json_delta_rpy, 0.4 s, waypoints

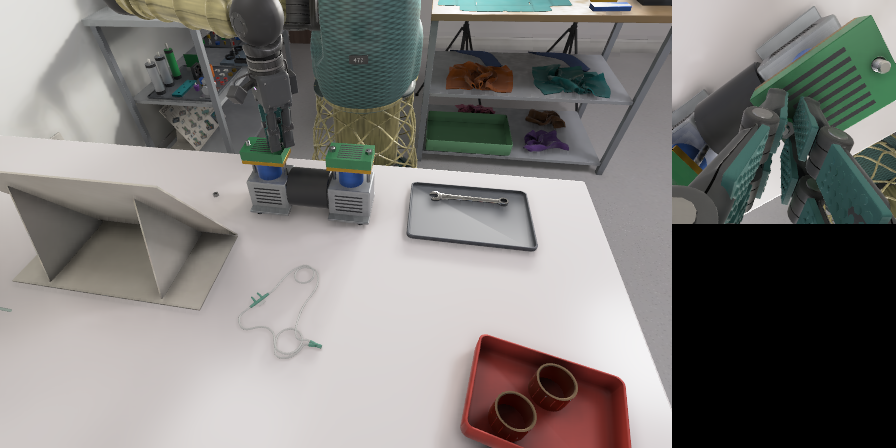R 748 -114 176, 0 0 -100, -83 -56 0, 8. Base. Camera 1403 112 603, -69 -13 -71, -13 99 -5

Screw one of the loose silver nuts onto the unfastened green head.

{"arm": {"position": {"x": 1.1, "y": -0.1, "z": -0.3}, "rotation": {"roll": 0.1, "pitch": -0.2, "yaw": -33.9}, "grip": 0.00}}
